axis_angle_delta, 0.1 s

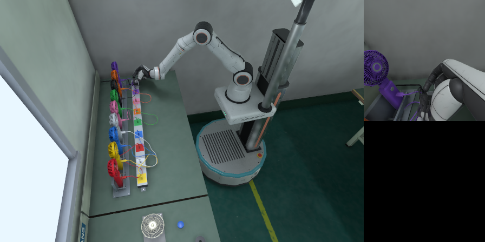R 732 -400 69, 76 -14 -64, -18 -98 0, 1, tips 23 50 154, 26 82 156, 9 64 89, -15 61 79, -31 59 72. Base. Camera 688 956 1137, -15 -62 -77, -97 25 -1

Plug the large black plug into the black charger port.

position: -0.1 0.0 -1.1; rotation: 0.35 0.93 -0.10 0.1; gripper: 0.0; thumb: 0.3 1.8 -0.8; index: 0.3 -1.7 -0.9; middle: 0.0 -0.1 0.0; ring: 0.0 0.0 0.0; little: 0.1 0.0 0.1
base: 0.0 0.0 0.0
